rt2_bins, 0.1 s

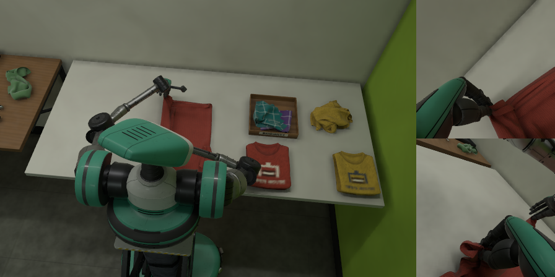R 358 83 869, 0 13 -99, 79 61 8, 0, tips 14 38 125, 22 51 126, 2 50 125, -13 47 122, -27 49 109. L 699 87 863, 1 14 -99, -100 0 -1, 0, tips 15 -47 124, 23 -56 127, 8 -57 128, -12 -47 121, -28 -49 110. Base. Camera -514 -212 2262, 57 3 -82, 9 -100 2

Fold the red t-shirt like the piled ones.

0 128 136 128 137 129 128 255 128 128 128 128 128 128 128 128 128 128 128 128 128 128 128 128 135 128 136 129 128 254 128 128 128 128 128 128 128 128 128 128 128 128 128 128 128 128 128 128
